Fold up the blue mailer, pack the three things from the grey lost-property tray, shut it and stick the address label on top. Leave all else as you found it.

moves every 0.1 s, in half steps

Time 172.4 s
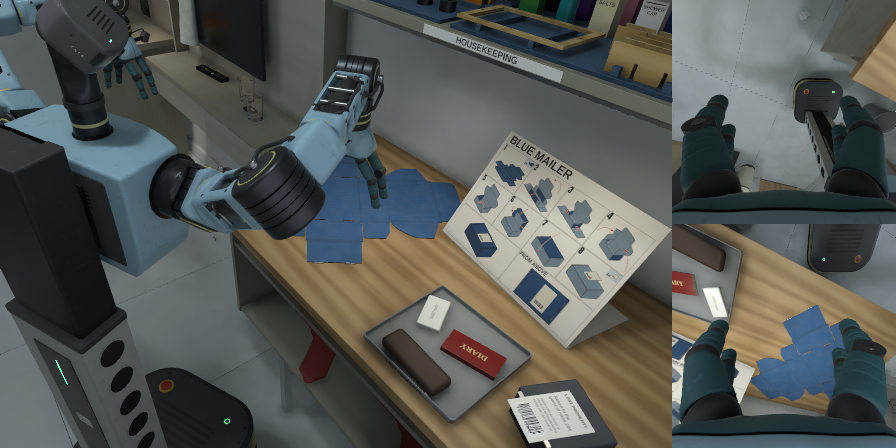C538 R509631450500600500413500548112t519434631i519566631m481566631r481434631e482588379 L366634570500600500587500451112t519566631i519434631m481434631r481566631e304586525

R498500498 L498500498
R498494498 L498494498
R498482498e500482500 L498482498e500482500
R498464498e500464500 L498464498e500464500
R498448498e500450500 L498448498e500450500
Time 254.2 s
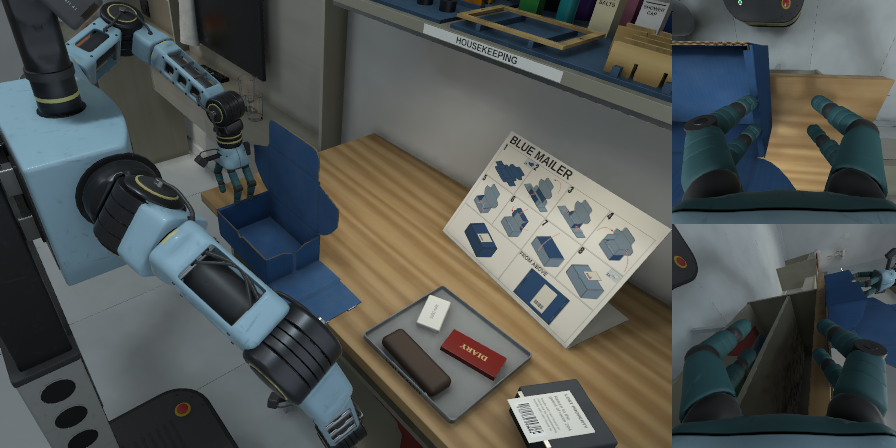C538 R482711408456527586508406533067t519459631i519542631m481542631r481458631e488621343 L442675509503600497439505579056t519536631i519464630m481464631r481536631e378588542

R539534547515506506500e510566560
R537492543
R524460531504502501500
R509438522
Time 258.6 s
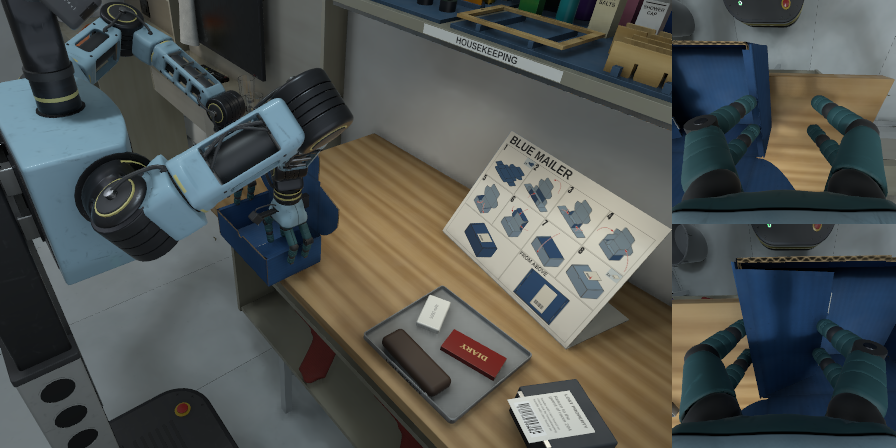C538 R477681465498600503439496579067t519458631i519542631m481542632r481458631e491574410 L442675509503600496439505579056t519536631i519464631m481464631r481536631e378588542

Li500501501m500500501
Rm500499499
R501504498498500499500t500505500i500495500m500496500r500505500 Li500501501
R502508497497500498500m500496500
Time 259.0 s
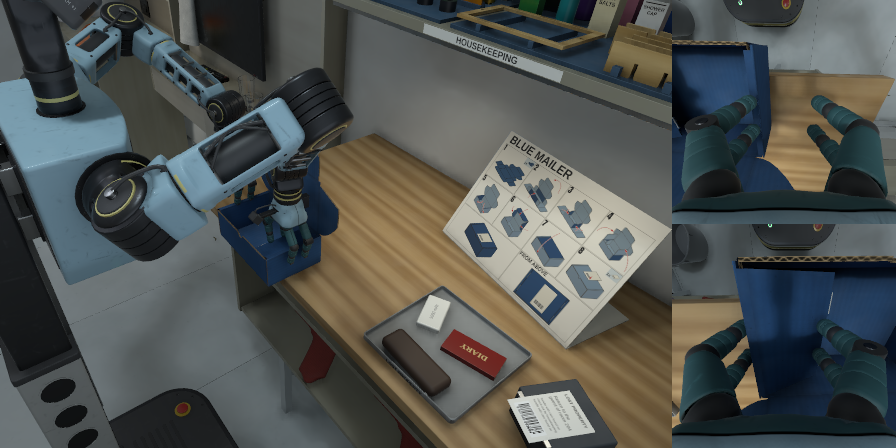C538 R477681465498600503439497579066t519459631i519542631m481542631r481459631e491574410 L442675509503600496439505579056t519536631i519464631m481464631r481536631e378588542

R505514494t500505500i500495500m500495500r500505500
R506518492t500499500i500495500m500495500r500500501
R507524490i500495500r500499500
R507526490t499500500i500499500m500499500r500501500
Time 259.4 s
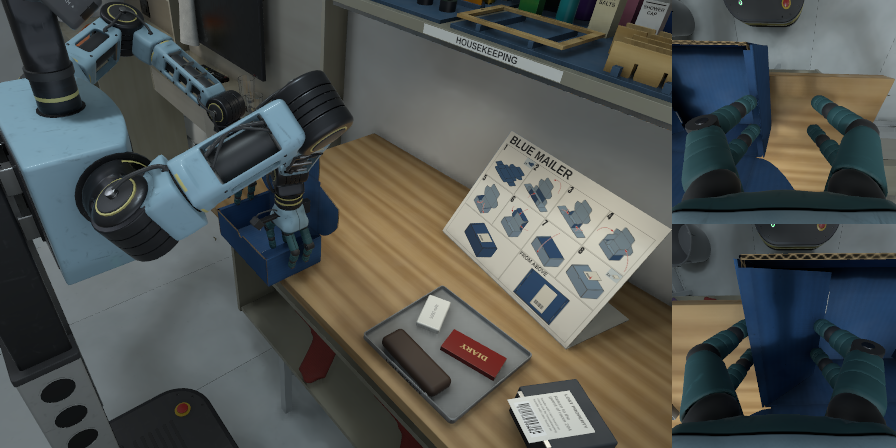C538 R478685464499600501439498579061t519461631i519538631m481539631r481461631e491575411 L442675509503600496439505579056t519536631i519464631m481464631r481536631e378588542

R507526490t500508499i500491499m500491499r500511499
R507524490
R508524489t500507499i500491499m500491499
R508520489t500506499i500491499m500491499r500508499
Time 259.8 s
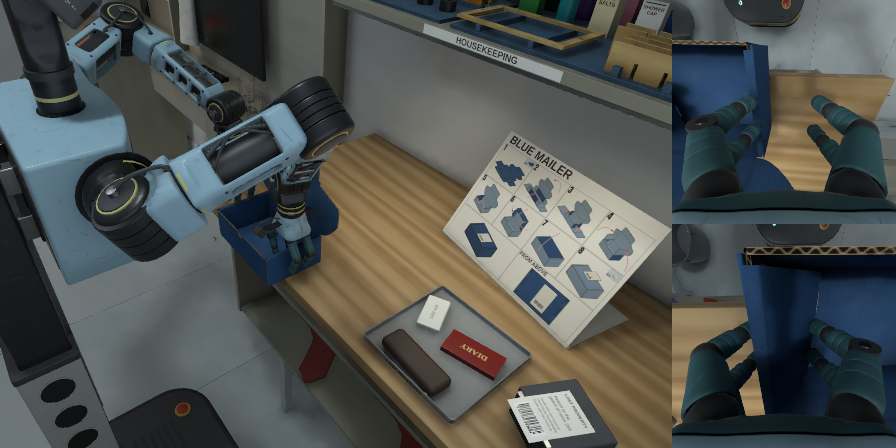C538 R479689463499600501439498579048t519468630i519533630m481533630r481471631e492577412 L442675509503600496439505579056t519536631i519464631m481464631r481536631e378588542

R508516489t500506500i500491499m500491499r500507499
R506514489t500506500i500492499r500506499e509514494
R506510489t500505500i500492499m500493499r500506499e512516487 Lm500501500
R506506489t500505500i500493500m500493500r500505500e515518484 Li500502500
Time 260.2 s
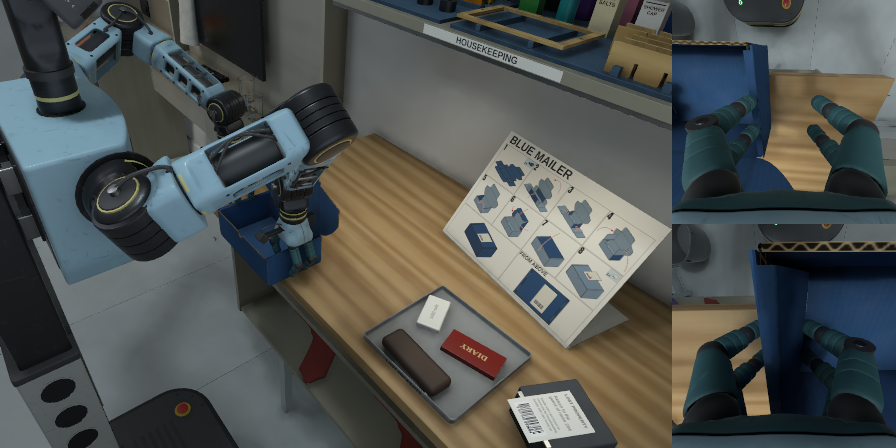C538 R480691461499600501439498579034t519475630i519526630m481526630r481477630e493579411 L442675509503600496439505579056t519536631i519464631m481464631r481536631e378588542

R506504489t500505499i500492499m500493499r500506499e513516482
R506502492t500506499i500491499m500491499r500507499e512514484
R506502492t500505499i500489498m500490498r500507498e510512487
Rt500504499i500489497m500489497r500507498 Li500503501
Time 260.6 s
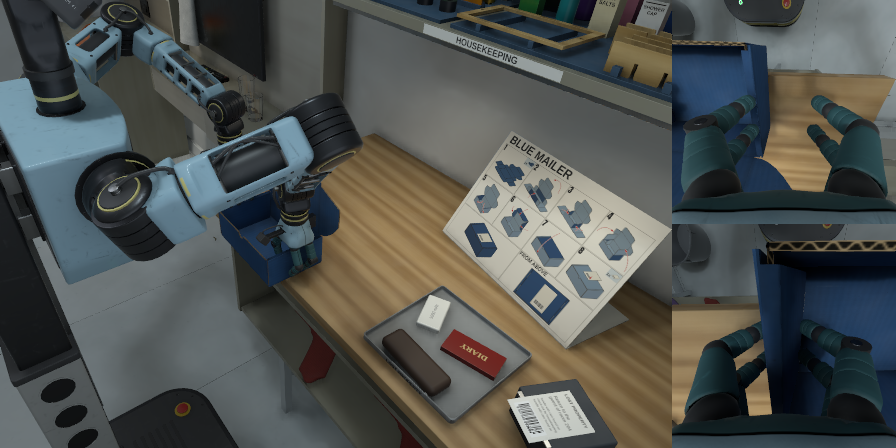C538 R481691460499600502439498579025t519482629i519523630m481523630r481483629e495581408 L442675509504600496439505579058t519536631i519462631m481462631r481536631e378588542

Rt500503499i500488497m500489497r500507498
Rt500504499i500487496m500487496r500508497 Lm500504501
Ri500486496m500486496r500509497 Li500505500
Rt500505499i500485496m500485496r500511497 Li500506500m500505500
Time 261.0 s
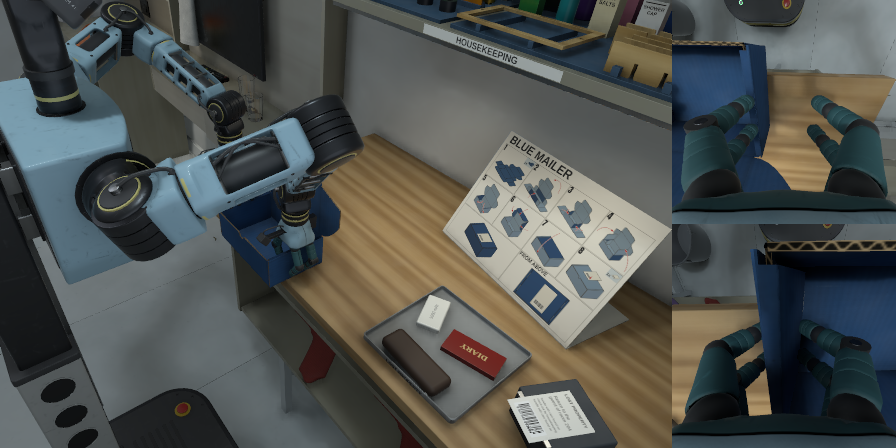C538 R481691460499600502439498579023t519483629i519522630m481522630r481483629e495582407 L442675509504600496439505579058t519536631i519461631m481461631r481536631e378588542

Rt500505498i500484495m500485495r500512495 Li500507500m500506500
Rt500506498i500483495m500484495r500513495 Li500507500m500507500
Rt500507497i500482494m500483494r500515494 Li500508500
Rt500507497i500481493m500482493 Lm500507500
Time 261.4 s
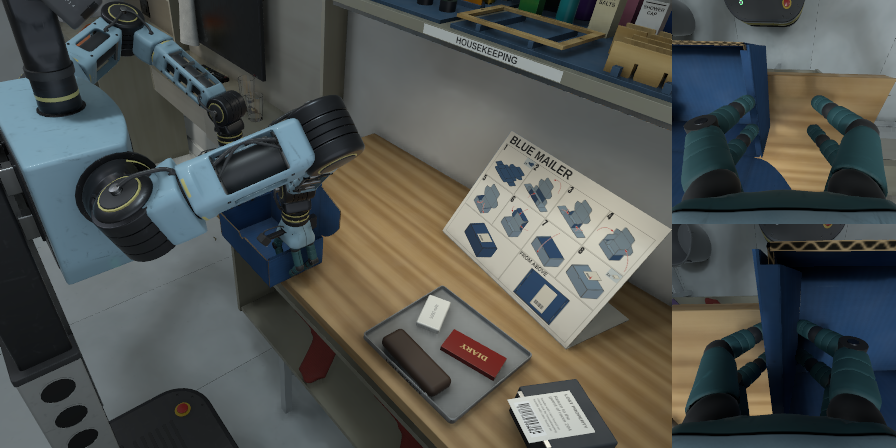C538 R482692460499600502439498579018t519484628i519518629m481519629r481485629e495582407 L443675509504600496439505579058t519536631i519462631m481462631r481536631e378588542

Rt500508497r500516493 Li500508500m500507500
R498500499t500508497m500485494r500516492 Li500508500m500507500
Ri500486494m500487495r500516492
Rt500506498r500515493 Lm500506500
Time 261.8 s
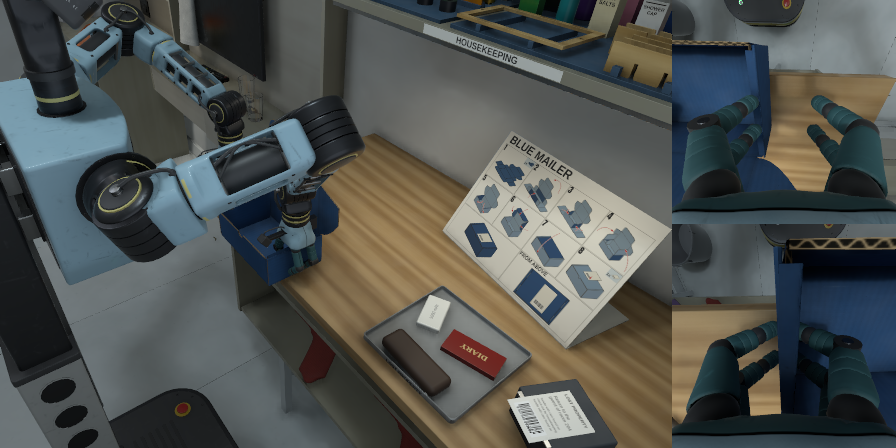C538 R482692459499600501439498580005t519489626i519511627m481511627r481490626e495582407 L443675509503600496439505579054t519536631i519466631m481466631r481536631e378588542

Rm500490496r500514494
Rt500505498i500488495m500489495r500515493
Rt500506497i500487494m500488494r500516492 Li500504500m500503500
R499500502t500507497i500486493m500487494r500517491 L498508503i500503500
R510500510i500485492m500486493r500518490e505516496 L508508513m500502500
R523500523t500508497i500484492m500485493r500519490e513532490 L522506524i500502500
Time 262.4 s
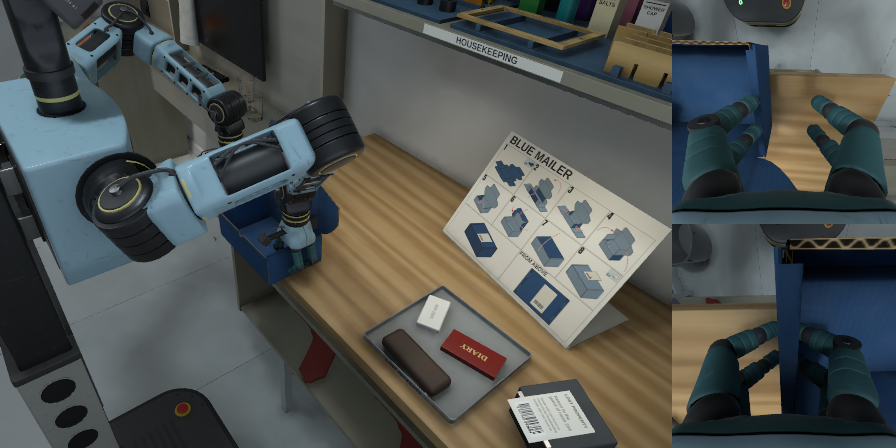C538 R482692459499600501439498580004t519490626i519511627m481511627r481491626e496582407 L443675509503600496439505579053t519536631i519466631m481466631r481536631e379588542

R537500531500498500500t500508496i500483491m500483492r500520489e516544489 L537506533m500501500
R546500535t500509496i500482490m500482491r500520488e516546489 L545504537i500501500
R547502533t500509495i500481489m500481489r500521487e513548492 L547504538m500499500
R547502533t500510495i500479489m500480489r500522487e510546493 L545502537i500500501
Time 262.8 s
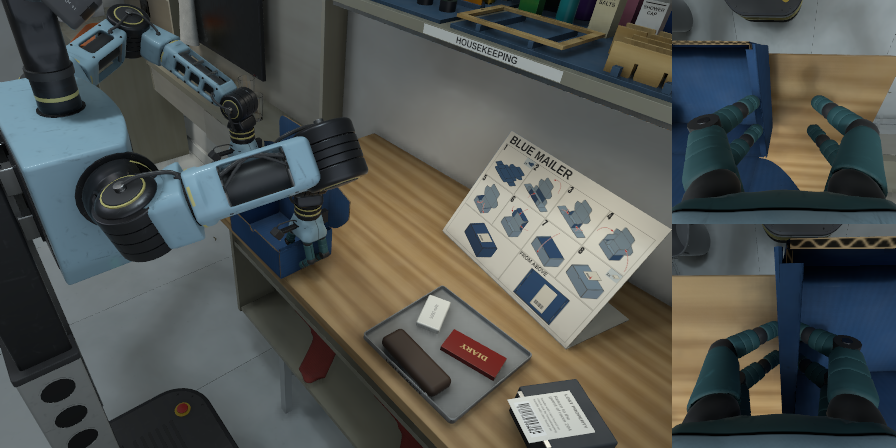C538 R488692465499600501439498579004t519491626i519511627m481511627r481491626e498590405 L449675514503600496439505579053t519536631i519467631m481467631r481536631e382589541

R544500531t500511495i500479488m500479488r500523486e505538504 L542502534i500499500
R541500529t500511494i500478487m500478487r500524484e501532508 L540502530m500499500
R530498520t500512494i500477486m500477487r500525484e499520512 L530502523
Rt500513493i500476485m500476486r500526483 Lm500499501
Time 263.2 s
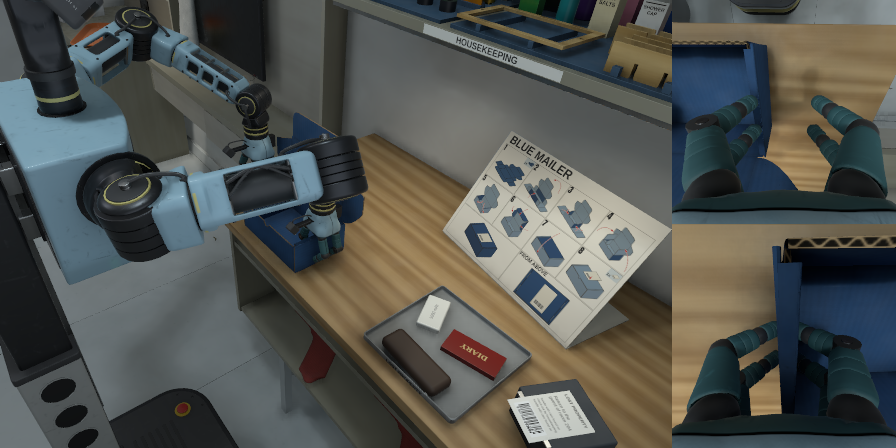C538 R496692471499600501439498579003t519491626i519510627m481511627r481491626e499595406 L457675520502600497439504579055t519536631i519465631m481465631r481536631e387590540

Li500500501m500499501
Li500499501m500498501
R498500499
R498500499
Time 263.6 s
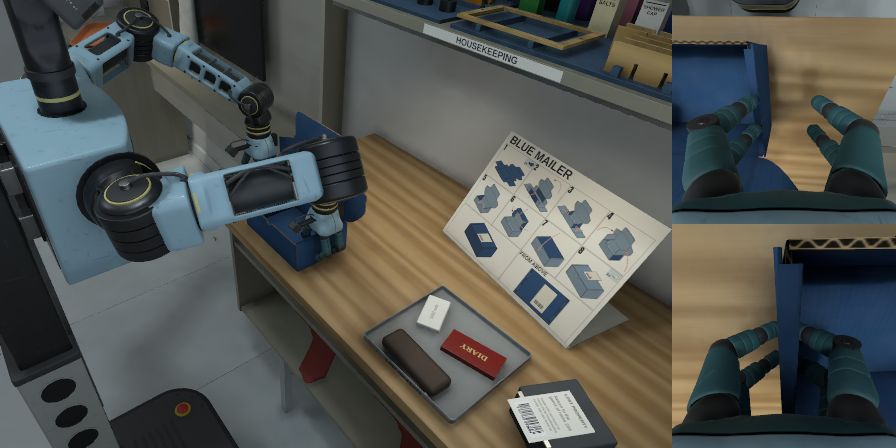C538 R497692471499600501439498579003t519491626i519510627m481511627r481491626e499595406 L457675521503600497439504579055t519536631i519465631m481465631r481536631e387590540

hold
Rr500526482 Li500499500
hold
R500498497 Lm500498500
hold
Li500499500
hold
Li500499500
hold
Rt500508496i500485492m500485492r500517490
Rt500501500i500497499m500497499r500503499 L498506499502498501500
R498500499t500498500i500502500m500502500r500498500 L497508498
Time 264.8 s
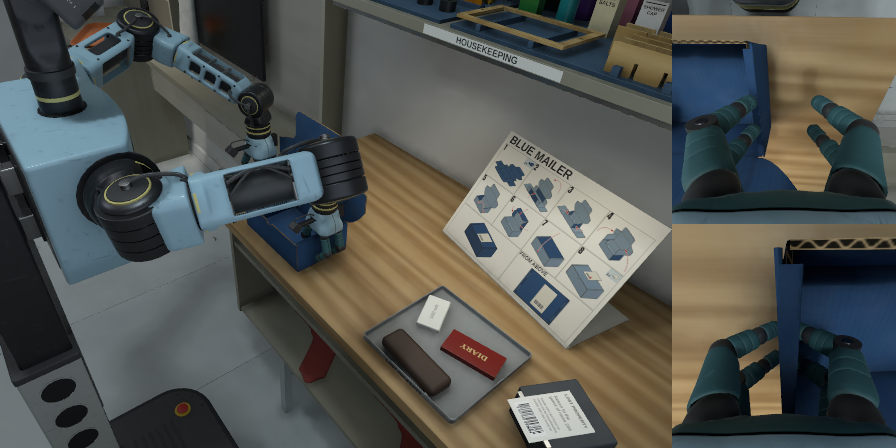C538 R497692471499600501439498579005t519490626i519512627m481512627r481491627e499595406 L457675521503600497438504579056t519536631i519464631m481464631r481536631e387590540

Rt500496500i500503500m500503500r500496500
R498490499t500491501i500509501m500509501r500490501
R498462499t500478503i500522502m500522502r500476503
R498436499t500480504i500521503m500521503r500478504
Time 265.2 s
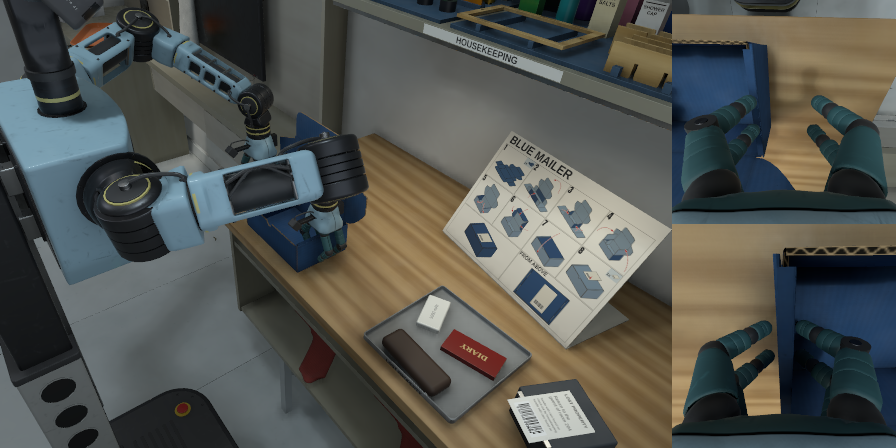C538 R497688471499600501439498579032t519476629i519524629m481524629r481477629e499594405 L457675521503600497438504578056t519536631i519464631m481463631r481536631e387590540

R500420497500498500500t500485503
R502418494
R510424487t500497501i500503501m500503501 Lm500500501
R517440478 Li500500501
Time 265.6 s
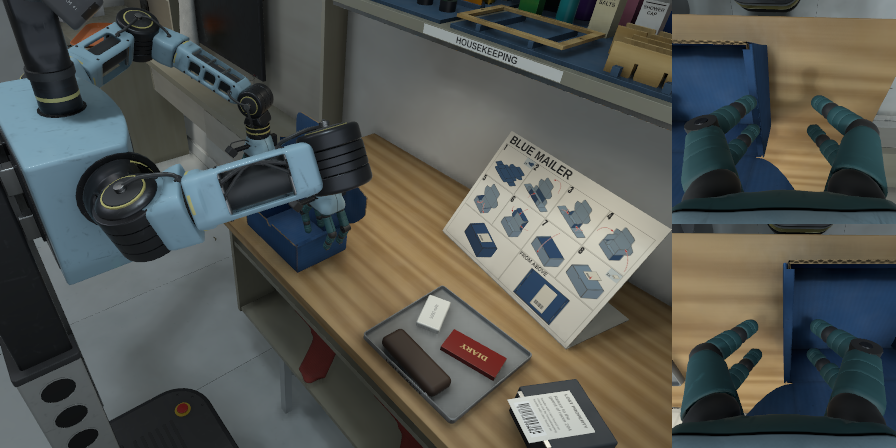C538 R498675470499600502438498578054t519465631i519535631m481535631r481465631e499587401 L457675521503600497438504578056t519536631i519464631m481463631r481536631e387591540

R524464468500500503500r500499500
R524486468t500499500
R515498476r500499500 Lm500501500
hold
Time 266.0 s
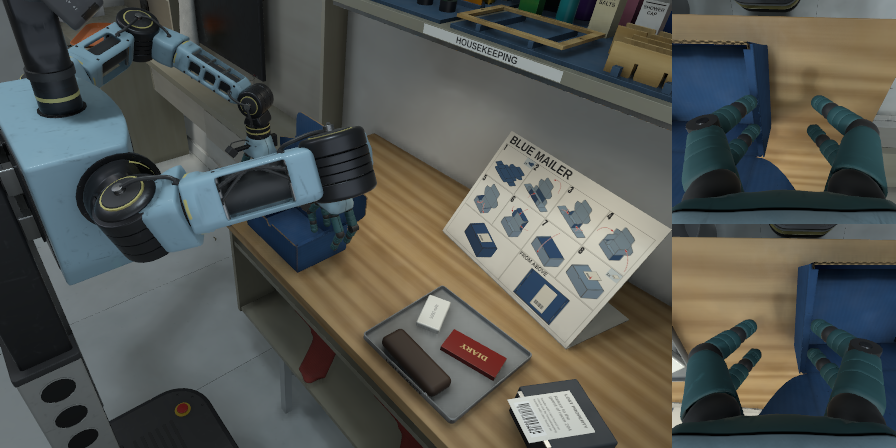C538 R501672465498600502438497578055t519464631i519536631m481536631r481465631e500585395 L457675521503600497438504578056t519536631i519464631m481464631r481536631e387591540

R501500496500500500500
hold
hold
R500508497
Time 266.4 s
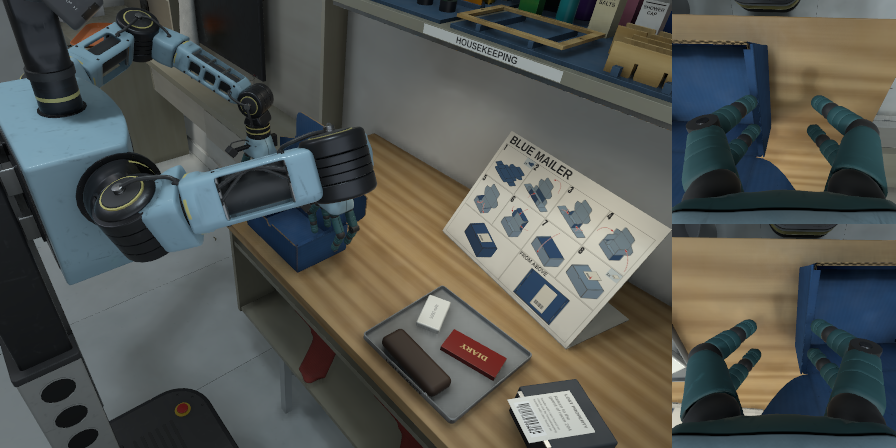C538 R502672465498600502438497578055t519464631i519536631m481536631r481465631e500585394 L457675521503600497438504578056t519536631i519464631m481464631r481536631e387591540

R498516496500502500500
R498520496
R500520497
R500518497
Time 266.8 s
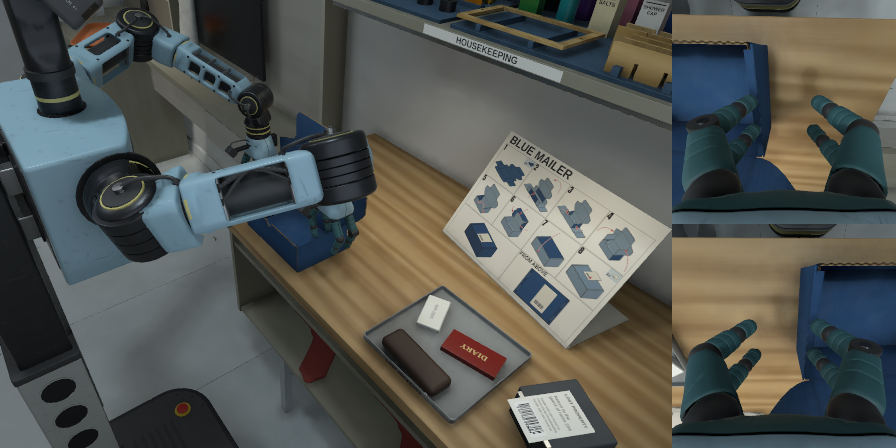C538 R502675465498600503439496579055t519464631i519536631m481536631r481465631e500587394 L457675521503600497438504578056t519536631i519464631m481464631r481536631e387591540

R500522497
R500526497
R501528498
R502526497
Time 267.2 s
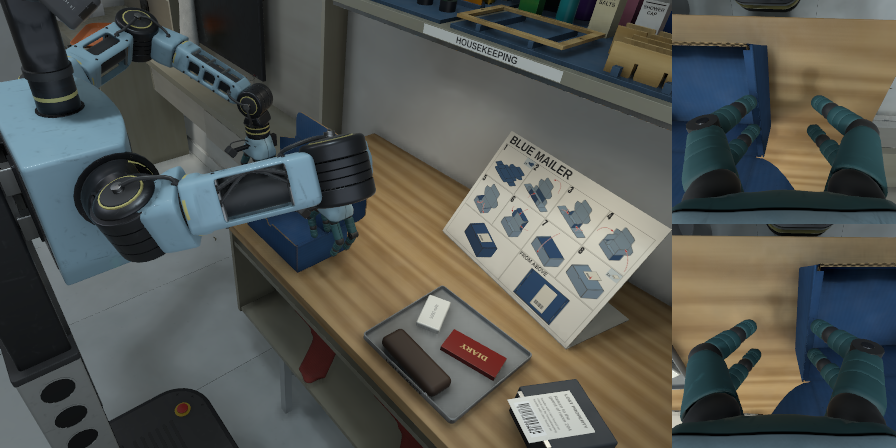C538 R501676465497600504439495579055t519464631i519535630m481536630r481465631e501588394 L457675521503600497438504578056t519536631i519464631m481464631r481536631e387591540

R501526496i500501501
hold
R501522496i500501502m500500502
R501514496 Li500500499
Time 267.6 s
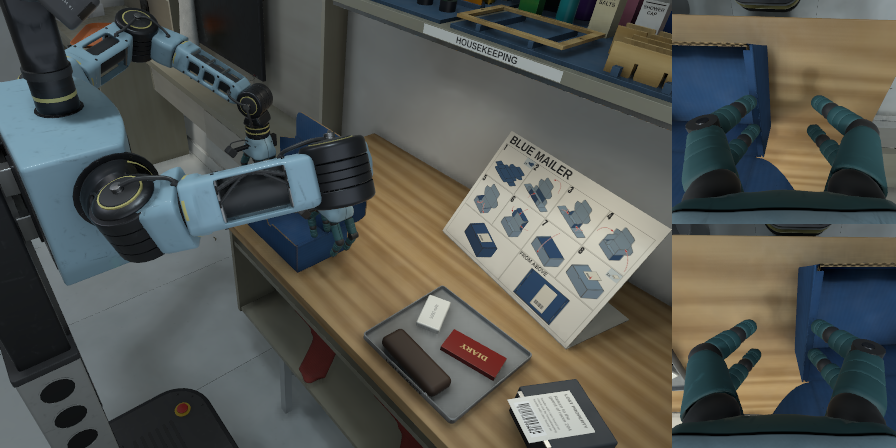C538 R501676465496600505439494579056t519464631i519536630m481536630r481465631e501588393 L457675521503600497438504578056t519536631i519464631m481464631r481536631e387591540

R501506496
R501504496i500500502
R500506497 Lm500501500
Li500500501m500501500
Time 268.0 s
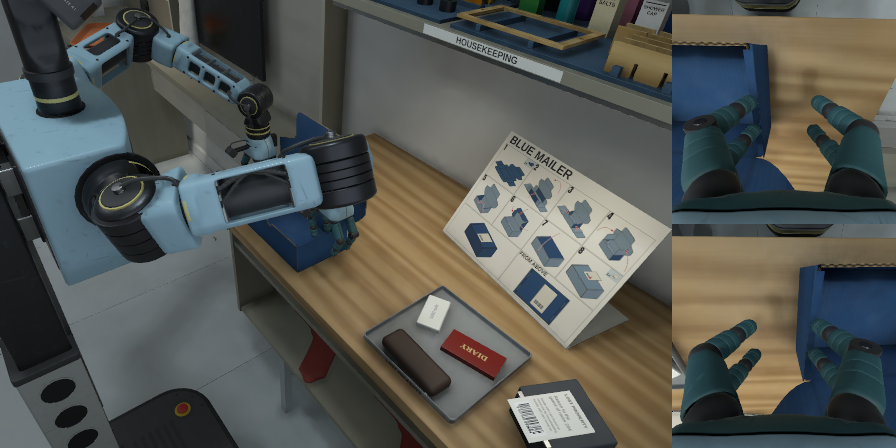C538 R502675465497600504439495579056t519464631i519536632m481537631r481465631e501588393 L457675521503600497438504578056t519536631i519464630m481464631r481536631e387591540

Rm500499501
Rm500499501
hold
R500492493 L497490500502504501500
R502462484i500499500m500499500 L494458501502510501500i500501501
